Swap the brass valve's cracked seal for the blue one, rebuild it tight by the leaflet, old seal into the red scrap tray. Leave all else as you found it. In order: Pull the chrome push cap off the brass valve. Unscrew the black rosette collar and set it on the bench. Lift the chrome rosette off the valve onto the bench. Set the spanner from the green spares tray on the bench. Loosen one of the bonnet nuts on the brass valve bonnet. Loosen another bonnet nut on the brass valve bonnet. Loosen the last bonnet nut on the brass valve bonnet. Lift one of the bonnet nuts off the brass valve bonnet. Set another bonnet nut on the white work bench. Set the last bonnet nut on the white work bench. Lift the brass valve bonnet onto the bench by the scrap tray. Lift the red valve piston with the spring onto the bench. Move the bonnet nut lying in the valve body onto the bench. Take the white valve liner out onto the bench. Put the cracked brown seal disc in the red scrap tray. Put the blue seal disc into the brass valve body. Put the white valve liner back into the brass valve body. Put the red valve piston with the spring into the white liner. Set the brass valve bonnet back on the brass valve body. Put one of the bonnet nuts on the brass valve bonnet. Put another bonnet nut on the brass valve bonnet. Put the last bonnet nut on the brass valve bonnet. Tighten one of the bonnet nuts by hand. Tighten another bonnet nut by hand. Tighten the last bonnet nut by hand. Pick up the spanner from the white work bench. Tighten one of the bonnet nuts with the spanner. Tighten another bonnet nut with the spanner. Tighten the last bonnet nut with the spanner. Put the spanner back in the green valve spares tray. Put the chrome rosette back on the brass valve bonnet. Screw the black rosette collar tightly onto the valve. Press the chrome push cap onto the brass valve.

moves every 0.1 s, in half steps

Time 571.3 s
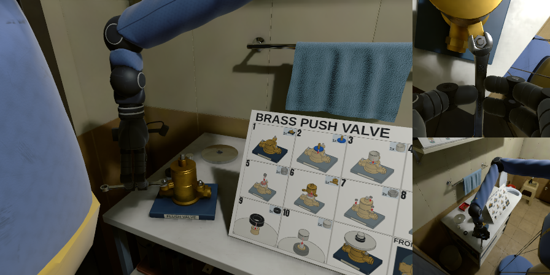C525 R451597393498599486504486401006t500484659i515512661m485513661e548470378

R496498526500548500500
R498498525502546500500
R501498522502540500500
R502498516500532500500
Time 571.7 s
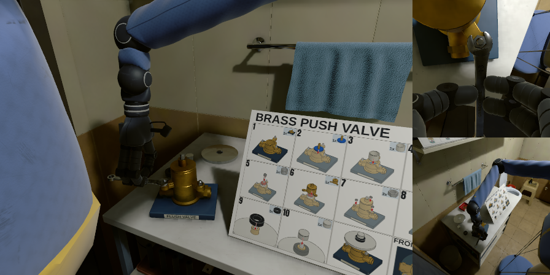C525 R451597398494599488473486405006t500484659i515512661m485513661e552474376

R500498508500518500500
hold
hold
R500496508502514500500
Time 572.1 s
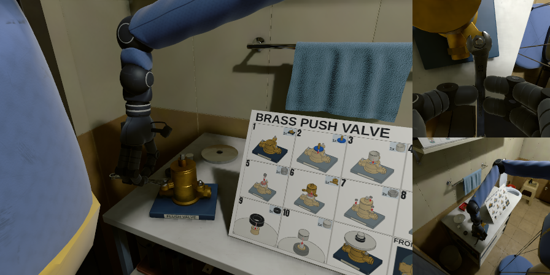C525 R451597399493599488467486407006t500484659i515512661m485513661e553475375

R504496516502528500500
R506498517500532500500e511502493
R506498517500530498500e509504494
R503498512500520498500e509506494
